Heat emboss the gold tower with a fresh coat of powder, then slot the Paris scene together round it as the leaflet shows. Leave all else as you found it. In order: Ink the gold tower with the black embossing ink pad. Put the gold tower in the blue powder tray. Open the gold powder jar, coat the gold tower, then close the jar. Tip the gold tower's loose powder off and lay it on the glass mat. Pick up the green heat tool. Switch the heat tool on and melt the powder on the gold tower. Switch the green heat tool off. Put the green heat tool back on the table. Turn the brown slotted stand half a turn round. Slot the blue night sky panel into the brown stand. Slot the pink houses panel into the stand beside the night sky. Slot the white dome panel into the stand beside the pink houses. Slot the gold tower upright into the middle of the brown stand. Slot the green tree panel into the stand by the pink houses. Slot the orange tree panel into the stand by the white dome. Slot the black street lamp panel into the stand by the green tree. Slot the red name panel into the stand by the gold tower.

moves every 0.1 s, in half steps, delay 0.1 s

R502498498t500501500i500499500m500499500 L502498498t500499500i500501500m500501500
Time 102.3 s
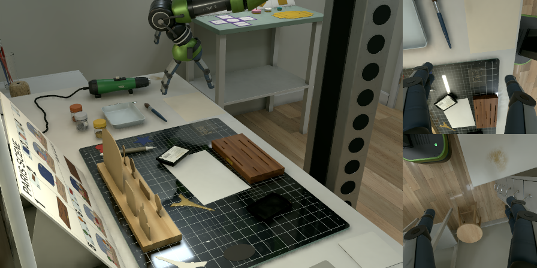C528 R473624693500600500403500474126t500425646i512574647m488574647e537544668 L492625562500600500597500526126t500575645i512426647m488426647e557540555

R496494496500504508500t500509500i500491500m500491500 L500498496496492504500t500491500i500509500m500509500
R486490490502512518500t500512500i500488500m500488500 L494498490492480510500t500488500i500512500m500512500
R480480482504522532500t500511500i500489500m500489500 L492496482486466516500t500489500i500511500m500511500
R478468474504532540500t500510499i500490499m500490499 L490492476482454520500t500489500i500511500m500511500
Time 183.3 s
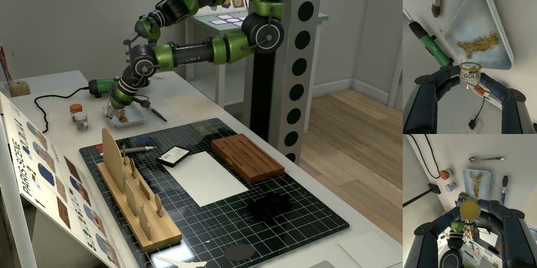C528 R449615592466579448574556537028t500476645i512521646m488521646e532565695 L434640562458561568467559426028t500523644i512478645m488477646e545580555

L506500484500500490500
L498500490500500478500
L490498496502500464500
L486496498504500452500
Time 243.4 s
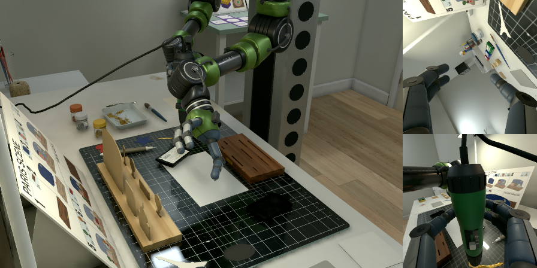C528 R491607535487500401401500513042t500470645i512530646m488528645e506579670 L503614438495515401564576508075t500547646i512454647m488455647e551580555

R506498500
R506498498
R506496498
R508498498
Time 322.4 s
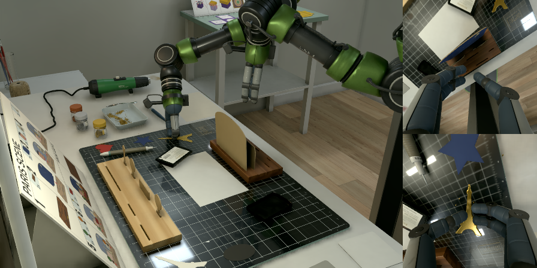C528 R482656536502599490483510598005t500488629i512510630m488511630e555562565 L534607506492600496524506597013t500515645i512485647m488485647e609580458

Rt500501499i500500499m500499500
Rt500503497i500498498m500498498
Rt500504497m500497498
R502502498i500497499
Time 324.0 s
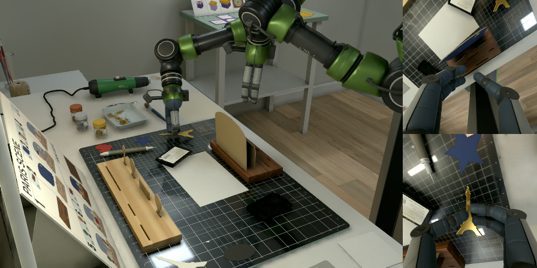C528 R482651536502599490483511598003t500489630i512509631m488510631e558564565 L534607506492600496524506597013t500515645i512485647m488485647e609580458

hold
hold
hold
hold
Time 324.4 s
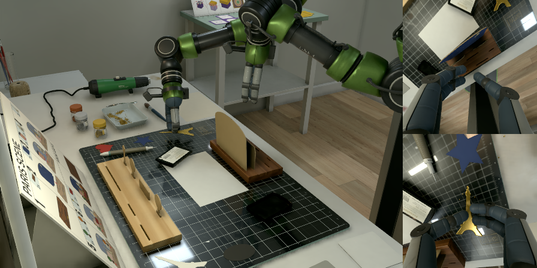C528 R482650536502599490483511598003t500489630i512509631m488510631e559565565 L534607506492600496524506597013t500515645i512485647m488485647e609580458

R502476500500500502500
R504454502498500506500
R512438504496498516500
R526436510494496526500
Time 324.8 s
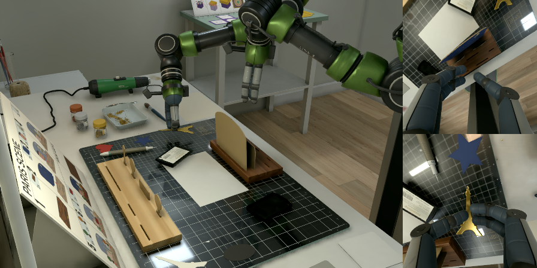C528 R482647536500599489483511598003t500489630i512509631m488510631e561566565 L534607506492600496524506597013t500515645i512485647m488485647e609580458

R542442514492494536500
R554450521490492544500
R560456523488492548500
R562460525488492548500
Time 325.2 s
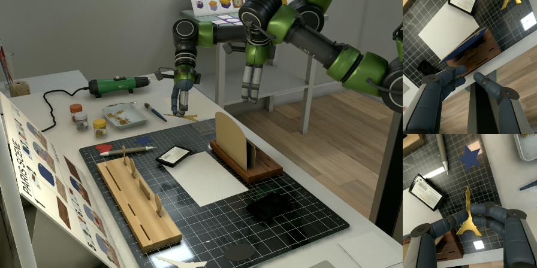C528 R487637538482597485478511597003t500489630i512509631m488510631e579575568 L534607506492600496524506597013t500515645i512485647m488485647e609580458

R562460525488492548500i500499499m500496497
R564462525488490548500
R564466521488492550500
R566472513488492550500
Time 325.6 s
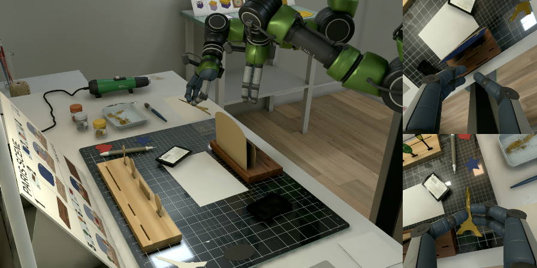C528 R497629542457587476470511595003t500489630i512509630m488510630e602580570 L534607506492600496524506597013t500515645i512485647m488485647e609580458

R566482499488492550500
R568492485490492550500
R570500477490492550500
R570504471488492550500
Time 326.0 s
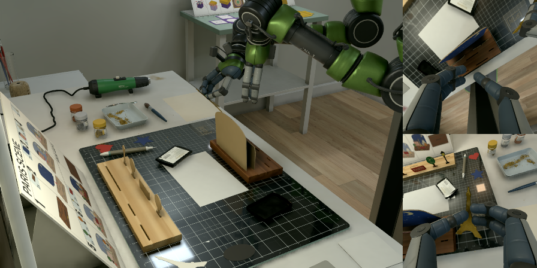C528 R508625542435569467462508592003t500489630i512509630m488510630e623580568 L534607506492600496524506597013t500515645i512485647m488485647e609580458

R570506469488492550500
R568508469488492548500
R564508465488492548500
R556508459488490550500
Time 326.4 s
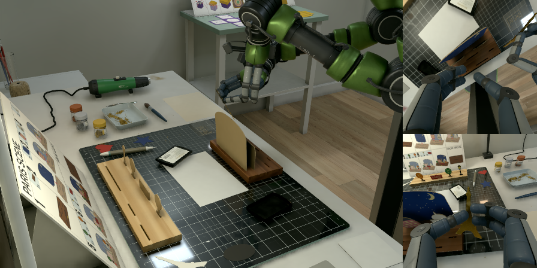C528 R519626537420545460456503590003t500489630i512509630m488510630e638576566 L534607506492600496524506597013t500515645i512485647m488485647e609580458

R545510446488490550500
R535510436490492546500
R529512426492494538500t500505497i500498499m500497499
R527512418494496528500 L502502500
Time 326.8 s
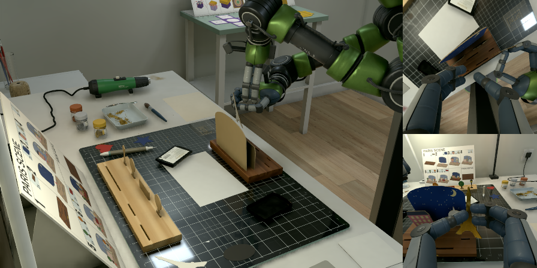C528 R527627528413517453452496588003t500489630i512509630m488509630e642575569 L534607506492600496524506597013t500515645i512485647m488485647e609580458

R525518412496496516500 L502506500
R523522412 L502514498
R519524426 L502524498
R514524448 L502534498502498500500
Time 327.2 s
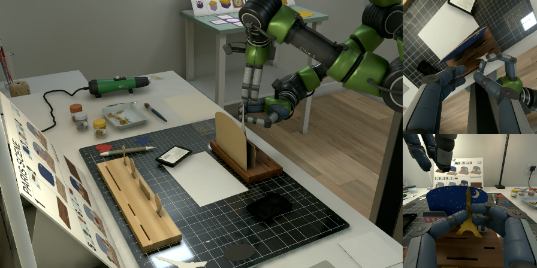C528 R531629514413505451451493587003t500489630i512509630m488510630e638576578 L534608506492600496524506597013t500515645i512485647m488485647e609580458

R508518472 L502536500
L502530500
L502518500
hold
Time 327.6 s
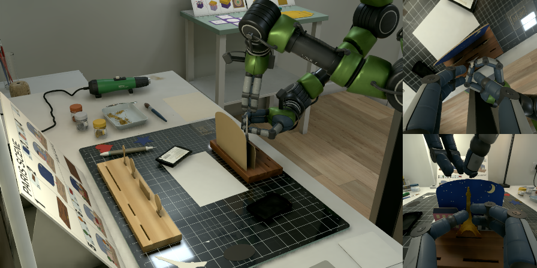C528 R533633507413505451451493587003t500489630i512509630m488510630e634577581 L534614506492600496523505597013t500515645i512485647m488485647e611580457

hold
hold
L502508500
L502518502
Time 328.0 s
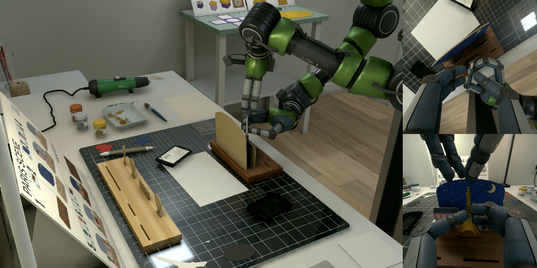C528 R533633507413505451451493587003t500489630i512509630m488510630e634577581 L534615506492600496523505597013t500515645i512485647m488485647e611580457

L502528502
L500532504t500496500i500505500m500504500
L500530502t500495500i500506500m500505500
L500524502m500505500
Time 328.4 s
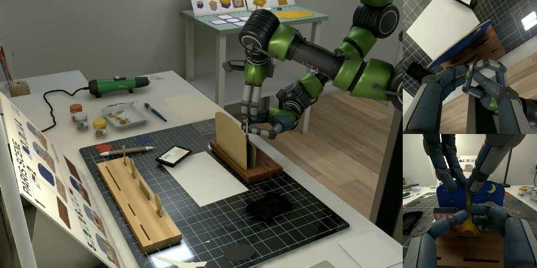C528 R533633507413505451450493587003t500489630i512509630m488510630e634577581 L534620506492600496523505597010t500514645i512487647m488487647e612580457

L502516500t500495500i500506500m500505500
L502508500t500495500i500506500m500505500
R502498498 Lt500495500m500505500
Lt500498499i500502499m500502499
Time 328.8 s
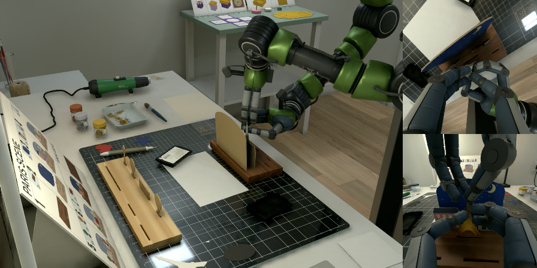C528 R533633507413505451450493587003t500489630i512509630m488510630e634577581 L534623507492600496523505597000t500508646i512494647m488492647e612580457

Lt500496498i500504498m500503498
R502500500 Lt500498499i500503498m500501499
Li500504499m500502500
Li500503499
Lt500498499
hold
Lt500497499
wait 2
Rt500502499i500499500m500498500
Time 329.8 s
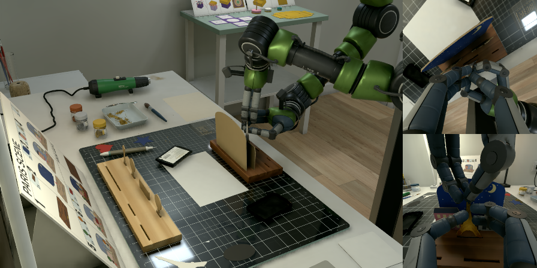C528 R533633507413505451450493587003t500490630i512509630m488510630e634577581 L534623507492600496523505597000t500506645i512495647m488496646e612580457

Rt500501500i500499500m500499500
Rt500498500i500502500m500502500
Rt500497500i500503500m500503500
Rt500495500i500505500m500505500
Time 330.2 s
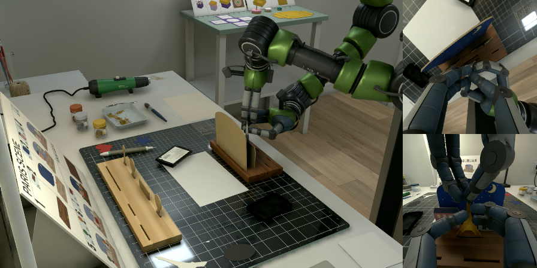C528 R533633507413505451450493587003t500489630i512509631m488510631e634577581 L534623507492600496523505597000t500506645i512495647m488495646e612580457

Rt500488500i500512500m500512500
Rt500481500i500519500m500519500
Rm500515500
hold
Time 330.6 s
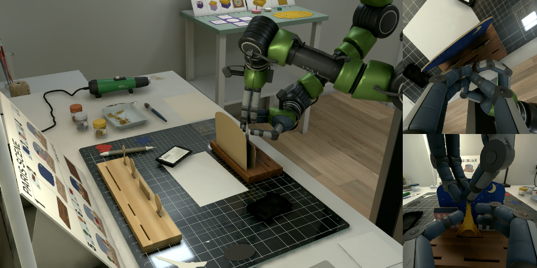C528 R533633507413505451450493587026t500478630i512520631m488521631e634577581 L534623507492600496523505597000t500506645i512495647m488495646e612580457

Li500503499
hold
Lt500497499i500504499
Lm500502499
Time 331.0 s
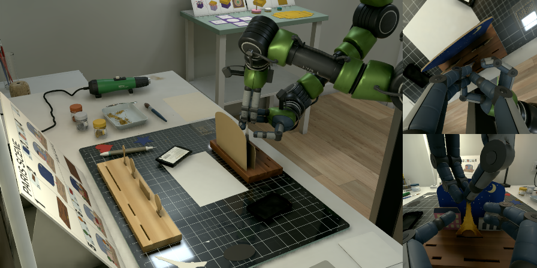C528 R533633507413505451450493587045t500468630i512530631m488530631e634577581 L534623507492600496523505597000t500506645i512495647m488495646e612580457

hold
R502498500 Li500504498
R506498502 Lt500496498
R510498504 L502500498
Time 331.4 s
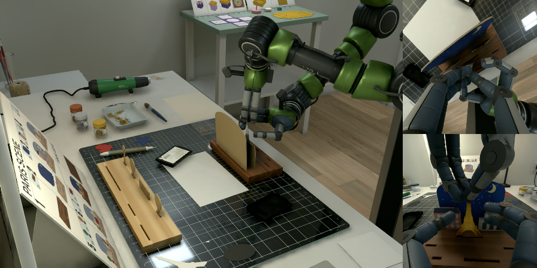C528 R533633507413505451450493587045t500468630i512530631m488530631e634577581 L534623507492600496523505597000t500506645i512495647m488496646e612580457

R518498508 L500502498m500502499
R522498512 L498504496i500504498
R526498514 L496504494498502500500
R526498514 L494504494
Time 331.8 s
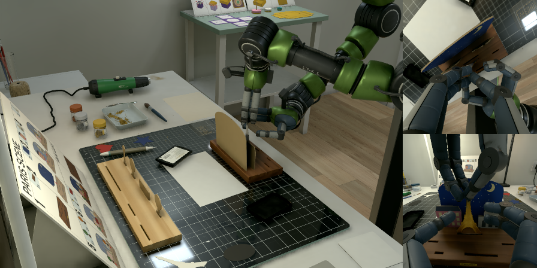C528 R535633508413505451450493587045t500468630i512530631m488530631e636576582 L534623506492600496523505597000t500505645i512495647m488496646e612580457

R524498512 L494504494
R516498508 L496504494i500505498
R510498504
Lm500503499
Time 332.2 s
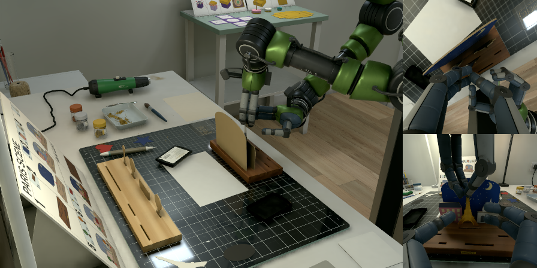C528 R539632511413505451450493587045t500468630i512530631m488530631e639575584 L533624505492600496524506597000t500505645i512495647m488496646e612580457

hold
hold
L504504502504494502500
L504510504506490504500
L506510504506490504500
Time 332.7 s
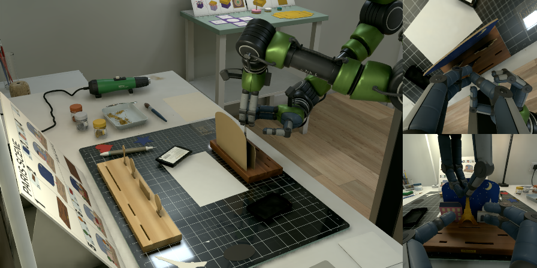C528 R539632511413505451450493587045t500468630i512530631m488530631e639575584 L533625505492600496523506597000t500506645i512496647m488496646e612580457

hold
L502500500
hold
hold
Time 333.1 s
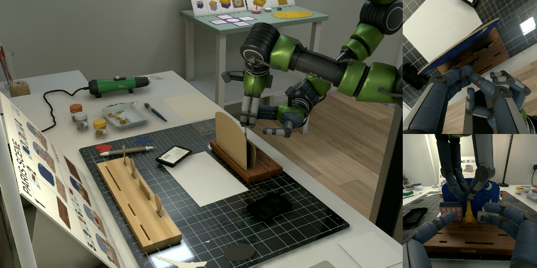C528 R540632511413505451450493587045t500468630i512530631m488530631e639575584 L533626506490600498519504598000t500506645i512496647m488496646e614580456

L502500500
L502504500
L502508500
L502512500
L500512500
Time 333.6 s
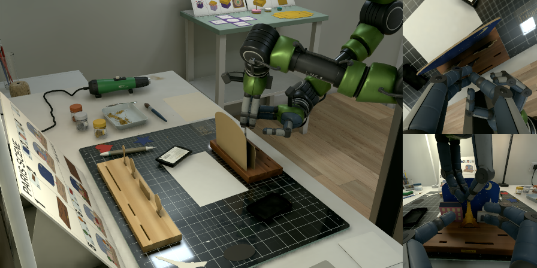C528 R539632511413505451450493587045t500468630i512530631m488530631e639575584 L533627506490600498519504598000t500506645i512496647m488496646e614580456

L500512500
L500510500
hold
hold
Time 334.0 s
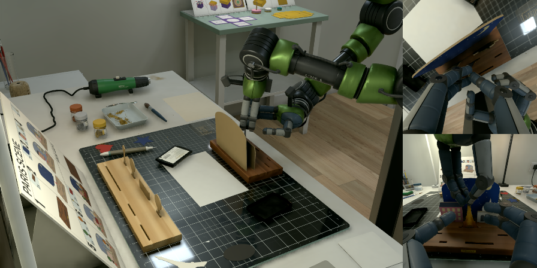C528 R539632511413505451450493587045t500468630i512530631m488530631e639575584 L533629506490600498519504598000t500505645i512496647m488496646e614580456

hold
R512500506504498502500t500492508i500508508m500509508 L502500500t500498499i500502499m500501499
R524498512508496504500t500484516i500513515m500513515 Lt500500501i500500501m500501500
R532498518514490510500t500478514i500519514m500520514 L502498500t500502500i500498500m500498500
R530498518522484516500t500483508i500520508m500520508 L502494500t500503500i500497500m500497500
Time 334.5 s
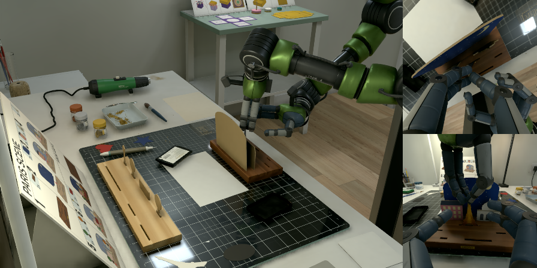C528 R542632512414505450449490586067t500457641i512541642m488541642e641574584 L533629506490600498519504598000t500506645i512495647m488496646e614580456

R526498516530478520500t500488502 L504480500t500504500i500496500m500496500
R522500514536476522500 L502460500t500499500i500501500m500501500
R520500514538474524500 L498434498500504502500t500507500i500492500m500492500
R520500514538474524500 L490420494498510502500t500509500i500491499m500490500
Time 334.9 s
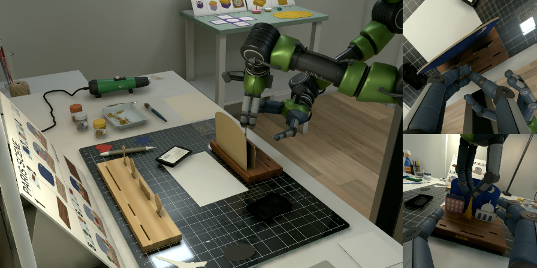C528 R546632515420504440442469575098t500442646i512557646m488557647e647573580 L534625506490599498519504598000t500508645i512493647m488494646e614580456

R518498512536474524500 L476426488492526506500
R518498512536474524500 L462444482486544510500i500495500m500494501
R518498512538474524500 L452468478482562520500
R518498512538474524500 L446486475478574528500
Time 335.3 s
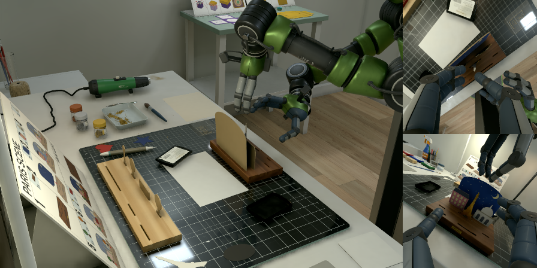C528 R550632517430507429438445556099t500441646i512557646m488557647e650572574 L529613504485599495536510593017t500517645i512484646m488484646e609580458

R518498512538474524500 L446498473478580536500
R518498512538474524500 L448502474476584540500
R518498512538474524500 L452502476474584542500
R518496510538474524500 L454504476470584540500
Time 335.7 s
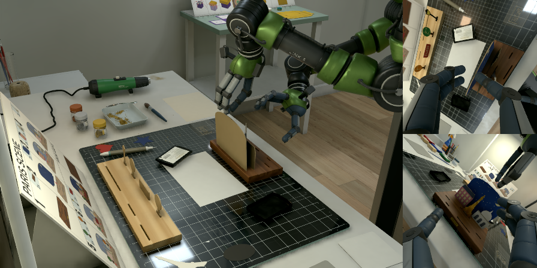C528 R553632519440515421441426532099t500441646i512557646m488557647e652571571 L519612499462592495570532564017t500518645i512483647m488483647e605580460

R520496510536474524500 L456510478466584534500
R520496510536474524500 L456514478462584530500
R520498512536474524500 L456516480458584526500
R518496510538474524500 L454516478456584522500
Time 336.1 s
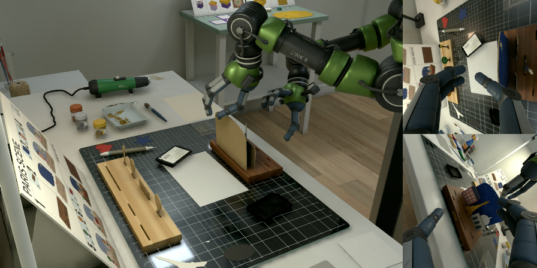C528 R556632521450524417450414505099t500441646i512557646m488557647e654570571 L510614495443582502581556515017t500518645i512483647m488483647e605580460

R518496510538474524500 L454514478456584514500
R518496510538474524500 L452516478456584506500
R518496510538474524500 L450516478456584502500
R518496510538474524500 L448516476456586500500
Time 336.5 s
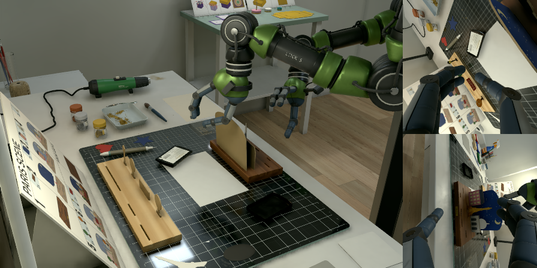C528 R559632523459536416464409478099t500441646i512557646m488557647e657568574 L502617491440579511571559461017t500518645i512483647m488483647e602580461

R520496510536474524500 L448516476458588504500
R520498510536476524500 L448516474462588508500
R518498508532478522500 L450518474466590512500
R514496506526482518500 L448518474470590516500
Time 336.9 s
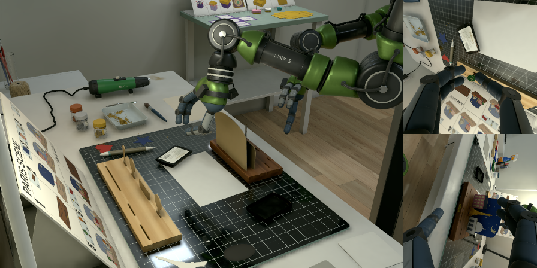C528 R563631525466549420483413454099t500441646i512557646m488557647e659566581 L493620487447582522537545419017t500518645i512483647m488483647e597580463

R510496504516488512500 L448518474472592518500
L446518473474592520500
L448516474474592520500
L446516473474590522500
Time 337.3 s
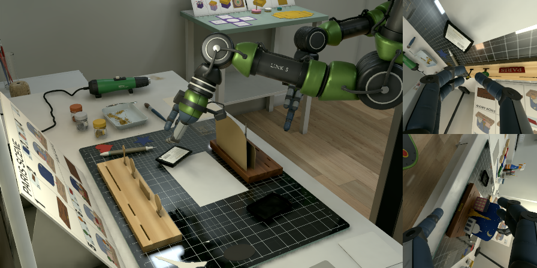C528 R564631526468554422492417445099t500441646i512557646m488557647e660565586 L483623483456582535483531406017t500518645i512483647m488483647e596580462

L446516475474590522500
L446518475476590522500
L444520475476586520500
L440524473478578518500
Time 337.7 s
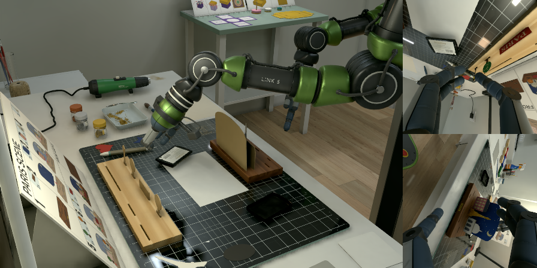C528 R564631525467554422492417445099t500441646i512557646m488557647e660565586 L474627479468584543434513426017t500518645i512483647m488483647e591579461

L438528473484560514500
L442530473490540510500
L462522482
L482510490498508504500
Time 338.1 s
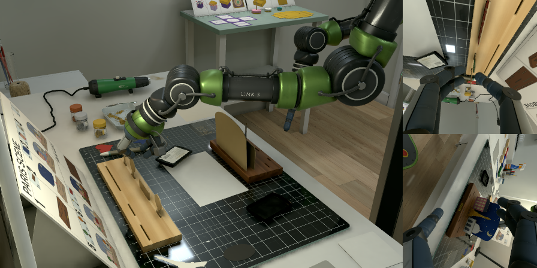C528 R564631525467554422492417446099t500441646i512557646m488557647e660565586 L464632474478587544412501453017t500518645i512483647m488483647e580576459

hold
hold
hold
hold
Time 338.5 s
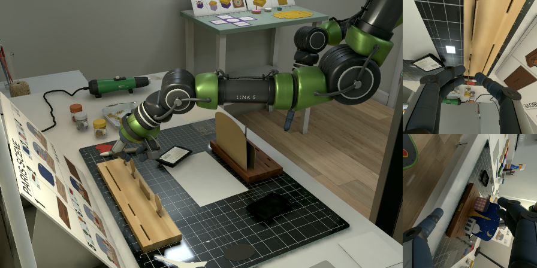C528 R564631525467554422492416446099t500441646i512557646m488557647e660565586 L463633473477587544411500454017t500518645i512483647m488483647e577575458

hold
R500502500
hold
hold
R502500498502500500500
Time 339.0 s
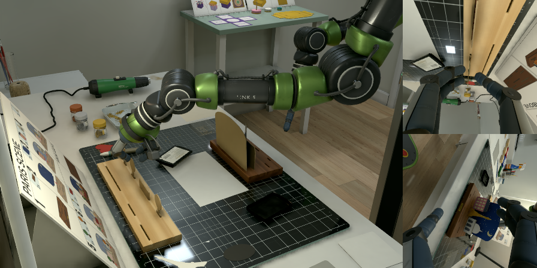C528 R564632525467554422492417446099t500441646i512557646m488557647e660565586 L463633473477587544411500454017t500518645i512483647m488483647e577575458

hold
hold
R502498500500500500500
L500508504
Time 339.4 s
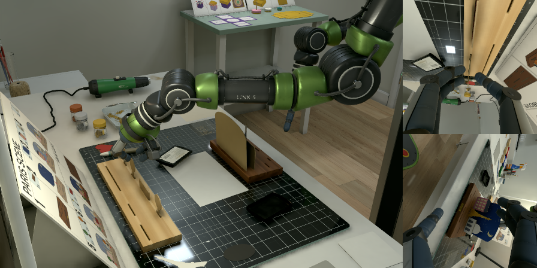C528 R564632525467554423492417445099t500441646i512557646m488557647e659565587 L463633473477587544411500454017t500518645i512483647m488483647e577575458

L498524512
R502500500 L494536518t500496500i500505500m500505500
L492538520
L494530516t500496500i500505500m500505500
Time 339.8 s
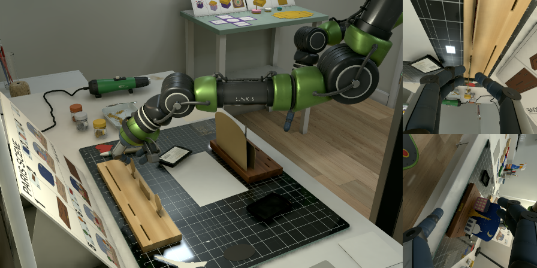C528 R564631525467554423492417445099t500441646i512557646m488557647e659565587 L462636475477587544411500454016t500517645i512484647m488484647e576575459

L498518510t500496500i500505500m500505500
L500508504t500496500i500505500m500505500
Lt500496500i500505500m500505500
Lt500496500i500505500m500506500
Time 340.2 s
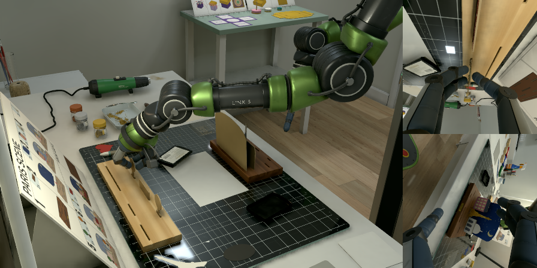C528 R564632525467554423492417445099t500441646i512557646m488557647e659565587 L461641477477587544411500454005t500512645i512490647m488490647e574574459

Lt500496500i500504500
Lt500499499i500501499m500501499
L502498500t500496498i500503498m500503498
L502492500t500493497i500506497m500505497
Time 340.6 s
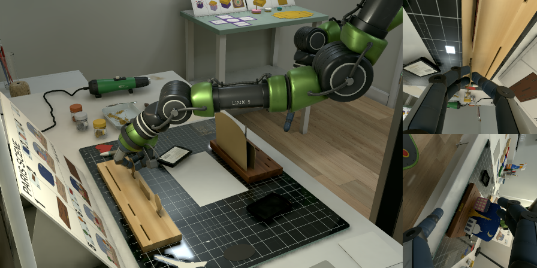C528 R564632525467554423492417445099t500441646i512557646m488557647e659565587 L461641477477587544411500454000t500510646i512493647m488493647e574574459

L502484500t500492496m500506497
L502462500i500507497m500506497
L502432500t500493497
L502400500
